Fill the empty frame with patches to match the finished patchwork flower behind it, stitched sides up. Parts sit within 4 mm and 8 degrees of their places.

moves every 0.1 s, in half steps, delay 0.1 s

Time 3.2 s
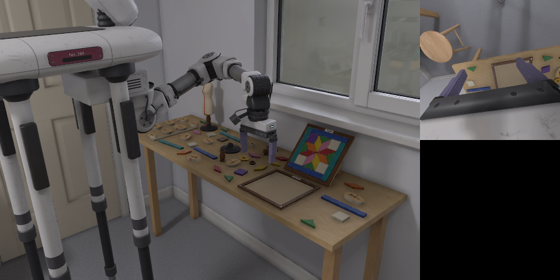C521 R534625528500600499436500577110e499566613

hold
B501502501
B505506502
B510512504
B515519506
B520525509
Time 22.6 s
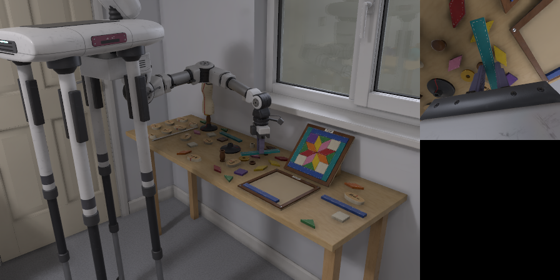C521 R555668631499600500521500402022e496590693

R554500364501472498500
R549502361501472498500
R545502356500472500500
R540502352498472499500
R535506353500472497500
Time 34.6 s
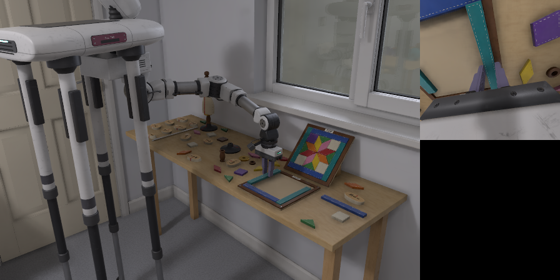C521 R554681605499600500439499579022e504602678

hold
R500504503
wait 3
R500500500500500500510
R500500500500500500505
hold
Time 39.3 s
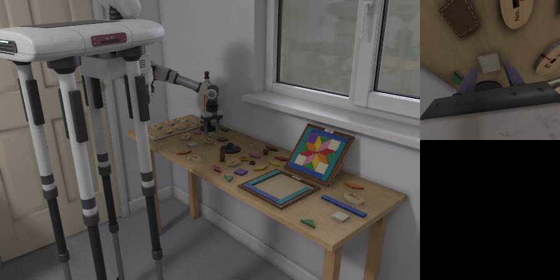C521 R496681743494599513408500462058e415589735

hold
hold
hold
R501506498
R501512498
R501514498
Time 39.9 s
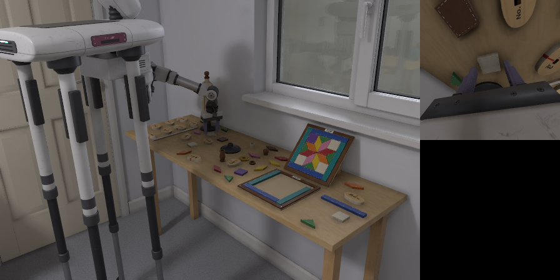C521 R496682743494599513408500462058e415590735

R500510500500498500482
hold
hold
hold
hold
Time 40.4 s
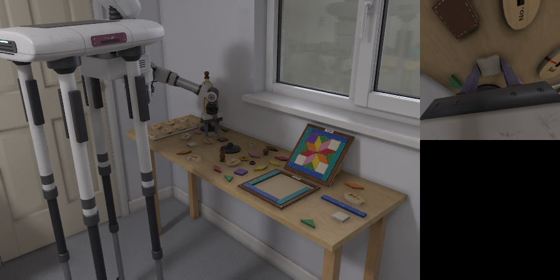C521 R496684743494599513408500461043e415590735

hold
R500498500
R500488500
R501474498
R501456491
R505442479
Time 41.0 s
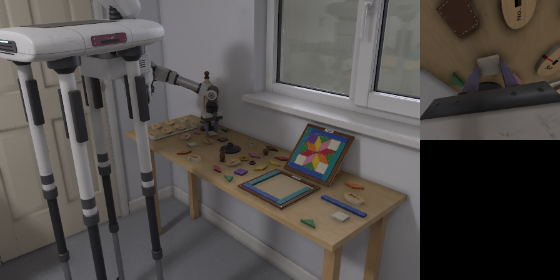C521 R496679742494599513408500461043e415588735

R513438453500498500500
R520442426
R529462396500496500500
R536482376500494500500e557496499
R539496364500492500500
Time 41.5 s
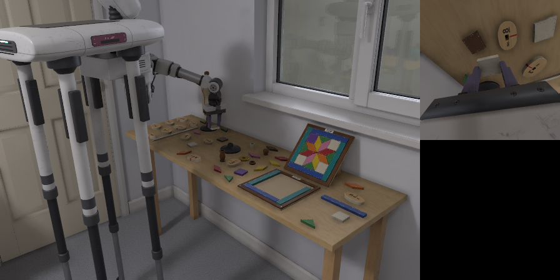C521 R502668722494599513409500458043e421581734

R539500361500494500500
R539500361500494500500
R539500361500494500500
R539500361500492500500
R539500361498494499500
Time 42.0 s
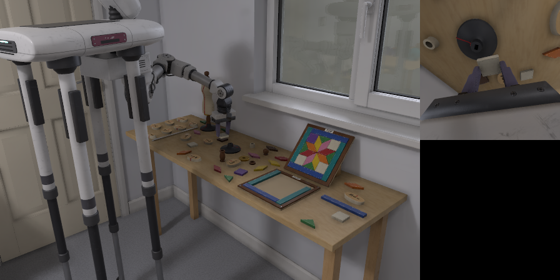C521 R513668687493599513412500453043e446583730

R539500361498494499500
R540500362498494499500
R540500362499492502500
R539500361499494502500
R539500361500494500500
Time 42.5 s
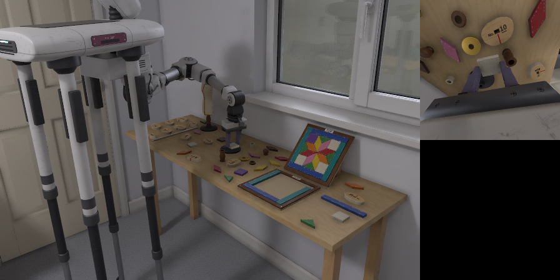C521 R523668652492599512415500448043e475586716

R539500361498494499500
R540500362498494499500
R540500362500494500500
R539502361500494500500e576522382
R539502361500492500500e564522381
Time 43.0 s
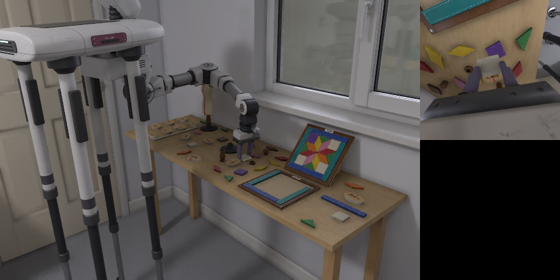C521 R534668617491599512417500444043e498591690

R540506367e553522379
R537512374498494499500e543520379
R529532396e531528397
R524546421498496499500e519534418
R514546452e510534448
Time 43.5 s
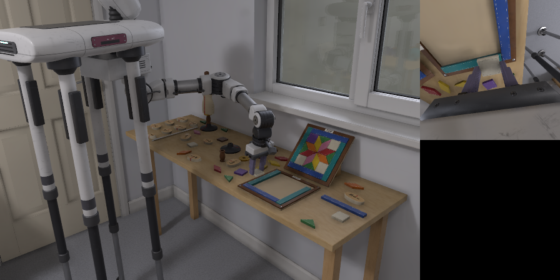C521 R542673589491599511420499440043e508597662

R507536476e504524473
R503518495
hold
R502500501
R500500500
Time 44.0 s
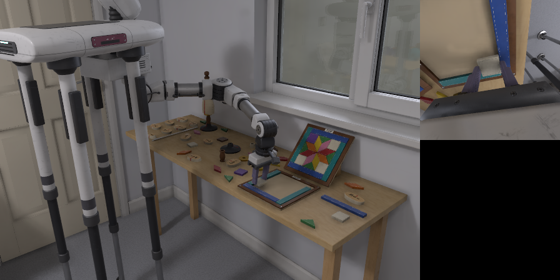C521 R543678585491599511420500440043e509600659

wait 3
R500504500500498500500
R500510500
R500514500
R500516500
R497512500
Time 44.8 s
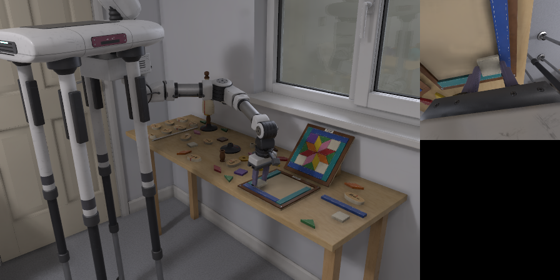C521 R543679586491599511421500439043e509601659

R497508500
R496502502
hold
hold
R500500500
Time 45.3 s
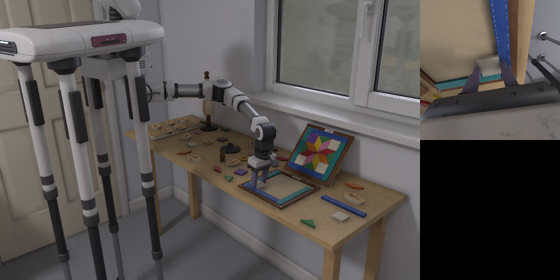C521 R542681586491599511421500439043e509602659

hold
hold
R500500500500500500505
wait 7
R500490500
R499476502
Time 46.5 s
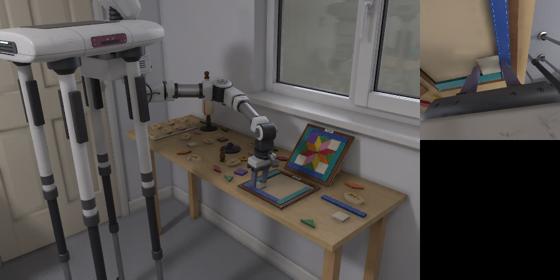C521 R542681586491599511421500439048e509602659

R496458509
R491448523500500500510
R480452549498502499500
R468468577
R455484605497502498500
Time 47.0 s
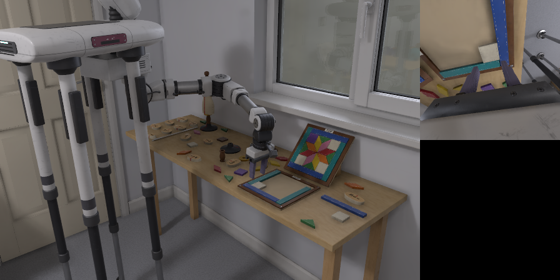C521 R539671592492599510420500439058e506595670

R447494624497504498500
R439498636497504498500
R435500638497504498500
R432500638
R431500637498504499500
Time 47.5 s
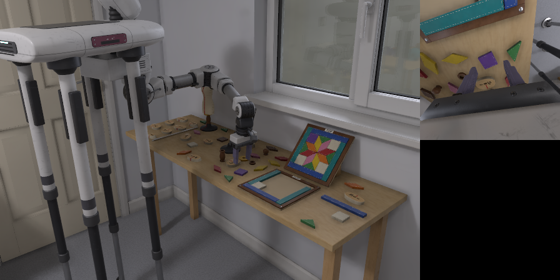C521 R525670624495600508419500442058e489590703

R427500635497504498500
R426500634497504498500
R424500632497504498500
R422500631
R421500630497502500500
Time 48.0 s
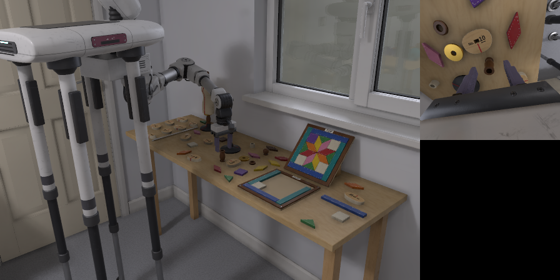C521 R506670657497600505417500444058e453585728

R419500629497504500500e321484550
R416500627497504498500
R414502626497504498500
R418510621
R422524611497502500500
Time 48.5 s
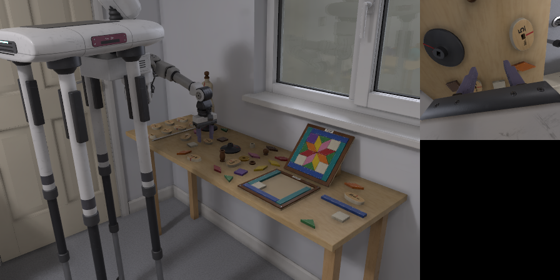C521 R484670689499600502415500447058e408581733

R435542593498502499500
R449556569498502499500
R470550540
R486536520
R495516507500500500500
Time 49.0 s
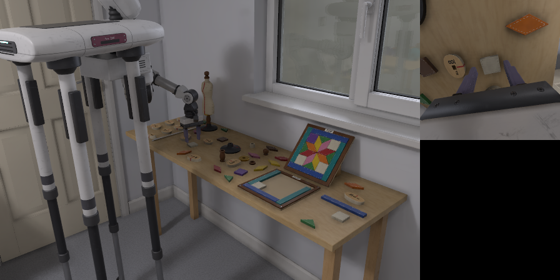C521 R471680707500600500414500448058e391584730

hold
hold
hold
R500508500
R500514500
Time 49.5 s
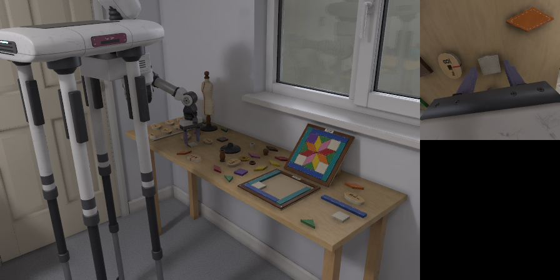C521 R470682708500600500414500448058e391585730

R500514500
R500508500500500500482
R500504500
hold
hold
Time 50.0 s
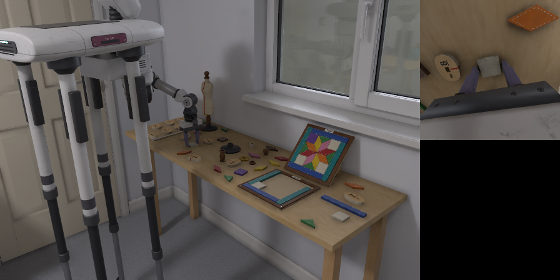C521 R470684708500600500414500448044e392586730

hold
R500488500
R501472498
R504450491
R512436479
R528428454
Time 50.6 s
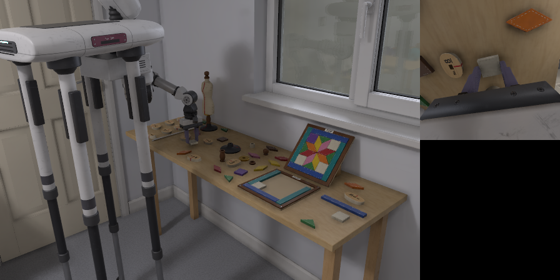C521 R471677707500600500415500448043e392581730

R544428426500498500500
R560438398
R572452380500498500500
R580474368500498500500
R583494365500496500500
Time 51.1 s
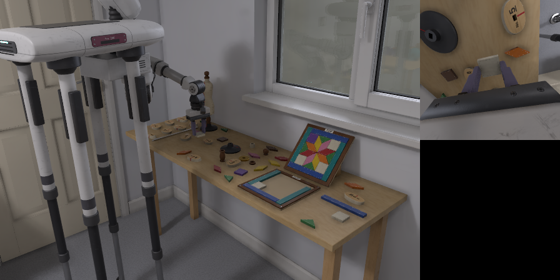C521 R485662684500600500415500447043e419575733

R583506361498496499500e691530478
R583512361498496499500
R582514362
R584518363498498499500
R585518362498498499500
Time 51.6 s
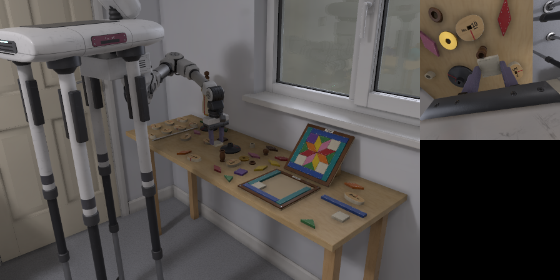C521 R507664650500600500417500445043e465582722

R585518362500496500500
R584518363
R584518363498498499500
R584518363498498499500
R585518362498496499500
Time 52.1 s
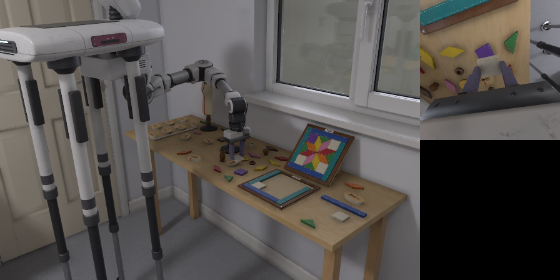C521 R528668615499600500418500442043e496589693

R585520362
R587520363498496499500
R584520366
R582518372501498498500
R571520389501498498500
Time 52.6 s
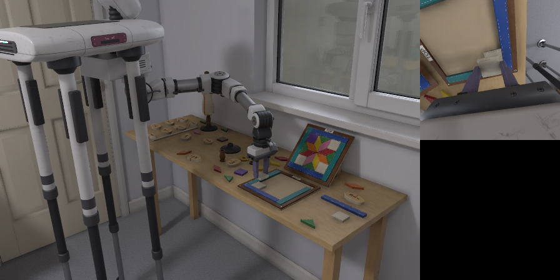C521 R549673581499600500420499440043e509597656

R558518411
R539518444
R525514471
R516512492
R508508499
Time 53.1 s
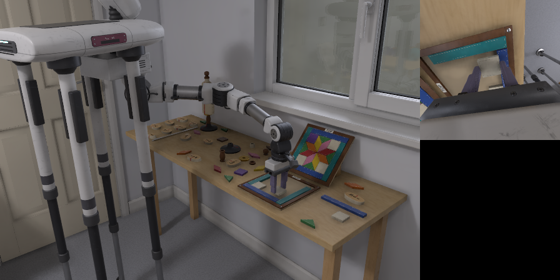C521 R559677564500600500421500439043e510601638

hold
hold
hold
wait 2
R499504502
R499508502
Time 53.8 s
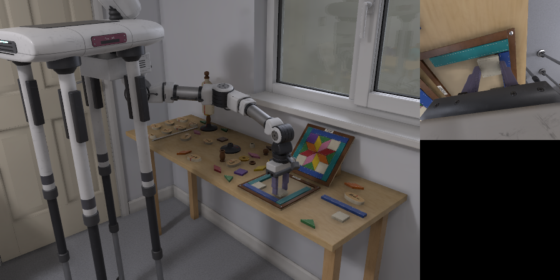C521 R560678564500600500420500439043e510602638

R499514502
R500516500
R500514497
R500508497
R500504497
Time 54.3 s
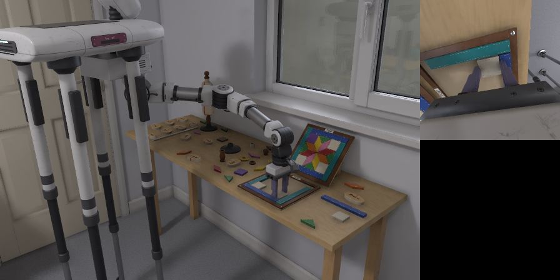C521 R560681564500600500420500439043e509603637

R500502497
hold
hold
R500500500500498500505
hold
hold
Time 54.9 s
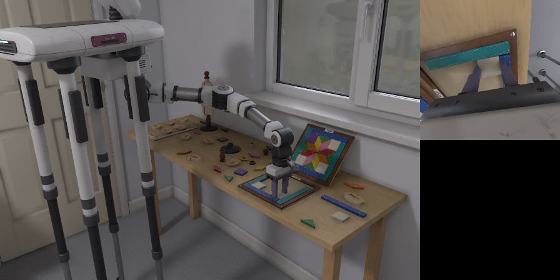C521 R560681564500600500421500439043e509603637

hold
hold
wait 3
R500492500
R497482500
R493470507500502500500
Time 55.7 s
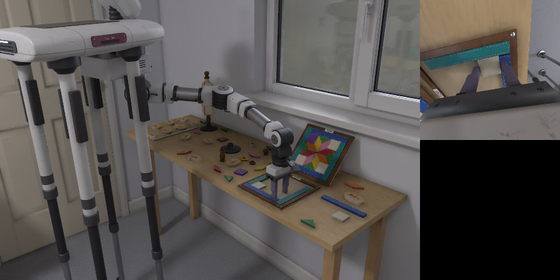C521 R560680563500600500421500439048e510603637

R486464517500504500496
R468472536500508500500
R445486557500512500500
R424496581500516500500
R409496595499520502500
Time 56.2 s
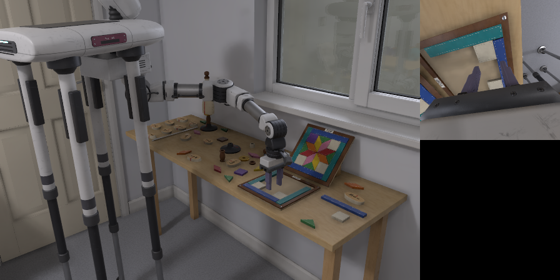C521 R551674572501600500417501444044e510597654

R399498602499522502500
R398498604500522500500e469488625
R399502602500522500500e462486617
R405506597500520503500e458488605
R419520580500518503500e463494581
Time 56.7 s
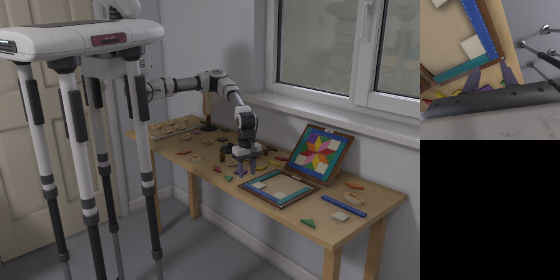C521 R527674596501600500408501460044e501593684

R437534561502514501500e469512561
R464534538e481514538
R482528519499504502500e490510518
R493516507e500504503
Re499502502
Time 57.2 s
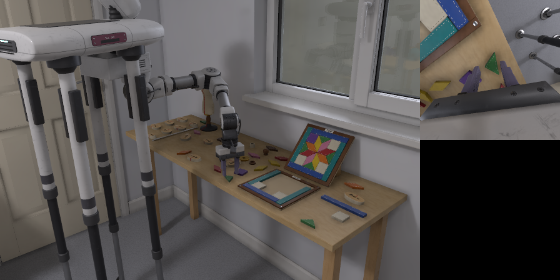C521 R515681608500600500405500468044e496595693

hold
hold
R502508501
R502514501
R500516503
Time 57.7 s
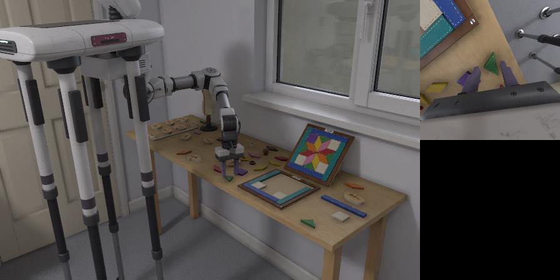C521 R515683608500600500405500468044e496596693

R500510500500500500482
hold
hold
hold
hold
